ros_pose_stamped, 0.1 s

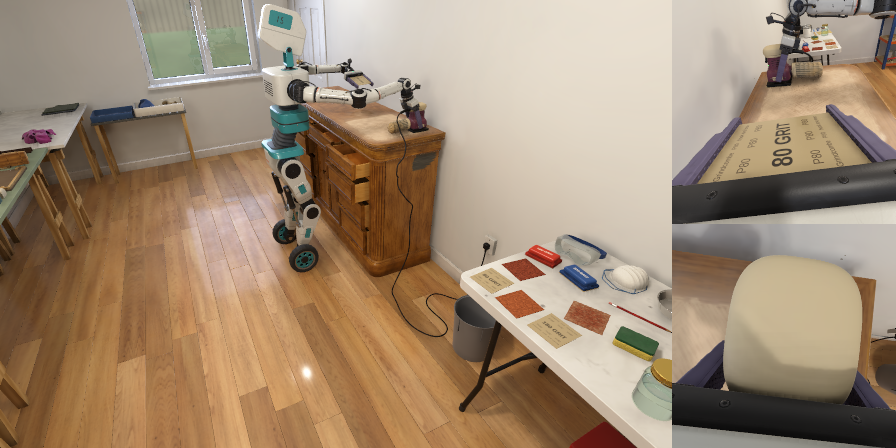R 694 -388 977, 37 0 -93, -3 -100 -1, 98. L 621 114 1124, 11 -94 -31, -99 -12 0, 111. Base. Camera -664 -2269 1669, 34 79 -52, 91 -42 -4
right_pose: {position: {x: 0.6941, y: -0.3881, z: 0.9769}, orientation: {x: -0.982, y: 0.017, z: -0.189, w: 0.003}}
right_gripper: {position: 0.0976}
left_pose: {position: {x: 0.6206, y: 0.1141, z: 1.1241}, orientation: {x: 0.605, y: -0.538, z: 0.440, w: 0.389}}
left_gripper: {position: 0.1113}
base: {forward: 0.0000, left: 0.0000, turn_left: 0.000}

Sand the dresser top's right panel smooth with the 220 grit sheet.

right_pose: {position: {x: 0.6793, y: -0.3985, z: 0.9520}, orientation: {x: -0.984, y: 0.021, z: -0.175, w: 0.000}}
right_gripper: {position: 0.0878}
left_pose: {position: {x: 0.6234, y: 0.1112, z: 1.1223}, orientation: {x: 0.606, y: -0.538, z: 0.438, w: 0.389}}
left_gripper: {position: 0.1000}
base: {forward: 0.0001, left: 0.0001, turn_left: 0.000}
